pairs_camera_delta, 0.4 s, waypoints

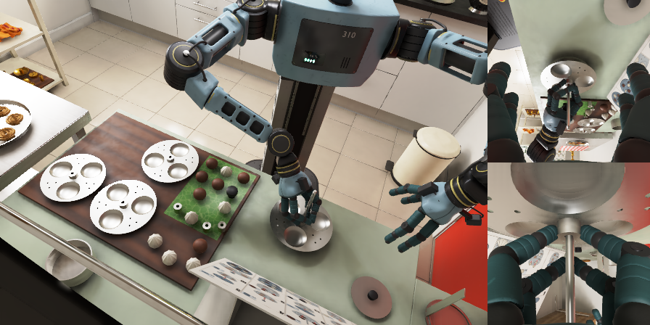R 165 152 832, 34 92 18, 82 -38 42, 17, tips 19 -16 130, 19 17 130, -19 5 127, -19 -5 127. L 351 126 707, -43 47 77, -37 69 -63, 112, tips 19 66 131, 19 -66 131, -19 -66 131, -19 66 131. Base. Camera 776, 9 -65 -76

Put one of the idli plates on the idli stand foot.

R: position x=+0 y=+2 z=+3 rotation rx=-0.1 ry=+0.5 rz=+0.6 grip=+12 thumb thumb_x=+0 thumb_y=-8 thumb_z=+0 index index_x=+0 index_y=+8 index_z=+0 middle middle_x=+0 middle_y=+10 middle_z=+1 ring ring_x=+0 ring_y=-10 ring_z=+1 | L: position x=+0 y=+0 z=+0 | base forward=+0 left=+0 turn_left=+0.0
